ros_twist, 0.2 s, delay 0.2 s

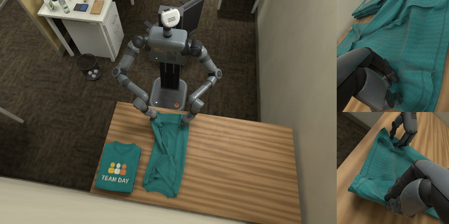R 565 -36 93, -2 -12 -99, 13 98 -12, 0, tips 15 39 124, 24 50 125, 6 52 125, -13 48 121. L 539 231 19, -1 -1 -100, -81 58 0, 18, tips 17 -29 123, 25 -64 124, 6 -65 124, -14 -60 121. Base. Camera 1164 199 1557, -41 -7 -91, -17 99 0

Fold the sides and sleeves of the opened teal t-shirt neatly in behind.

right_twist: {linear: {x: 0.010, y: -0.036, z: -0.037}, angular: {x: -0.08, y: 0.00, z: -0.04}}
right_gripper: {position: 0.000}
right_thumb: {thumb_x: 0.000, thumb_y: 0.000, thumb_z: 0.000}
right_index: {index_x: 0.000, index_y: 0.000, index_z: 0.000}
right_middle: {middle_x: 0.000, middle_y: 0.000, middle_z: 0.000}
right_ring: {ring_x: 0.000, ring_y: 0.000, ring_z: 0.000}
left_twist: {linear: {x: 0.000, y: 0.000, z: 0.000}, angular: {x: 0.00, y: 0.00, z: 0.00}}
left_gripper: {position: 0.019}
left_thumb: {thumb_x: 0.000, thumb_y: 0.000, thumb_z: 0.000}
left_index: {index_x: 0.000, index_y: 0.000, index_z: 0.000}
left_middle: {middle_x: 0.000, middle_y: 0.000, middle_z: 0.000}
left_ring: {ring_x: 0.000, ring_y: 0.000, ring_z: 0.000}
cmd_vel: {linear: {x: 0.000, y: 0.000}, angular: {z: 0.00}}
